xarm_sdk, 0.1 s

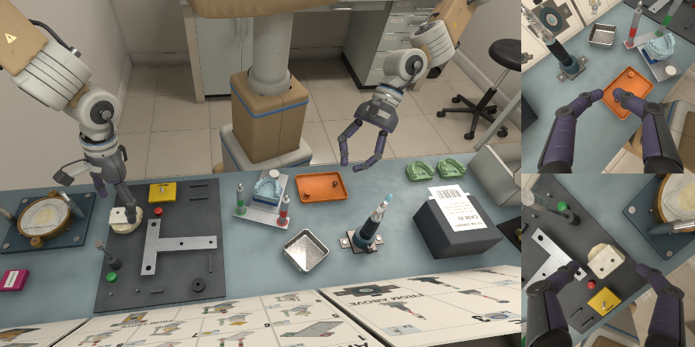R 233 -476 77, 11 -15 -98, -91 -42 -4, 85, tips 0 -51 146, 0 50 146. L 361 31 103, 32 -59 -74, -88 -48 0, 12, tips 0 15 146, 0 -14 147. Base. Camera 677 -377 630, -55 30 -78, 44 90 4
right.set_servo_cartesian([232.9, -476.4, 76.6, -177.6, -10.7, -65.8])
right.set_gripper_position(570)
right.move_thumb(0.0, -51.0, 145.9)
right.move_index(0.0, 50.1, 146.3)
left.set_servo_cartesian([360.5, 30.8, 103.1, -179.6, -42.2, -61.8])
left.set_gripper_position(84)
left.move_thumb(0.0, 15.0, 146.4)
left.move_index(0.0, -14.1, 146.6)
base.move(0.0, 0.0, 0.0)

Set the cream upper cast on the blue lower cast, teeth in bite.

right.set_servo_cartesian([237.3, -476.9, 71.8, -180.0, -11.7, -59.5])
right.set_gripper_position(574)
right.move_thumb(0.0, -51.5, 145.9)
right.move_index(0.0, 50.3, 146.3)
left.set_servo_cartesian([360.1, 30.6, 103.1, -179.6, -42.2, -61.8])
left.set_gripper_position(83)
left.move_thumb(0.0, 15.2, 146.4)
left.move_index(0.0, -14.8, 146.7)
base.move(0.0, -0.2, 0.0)
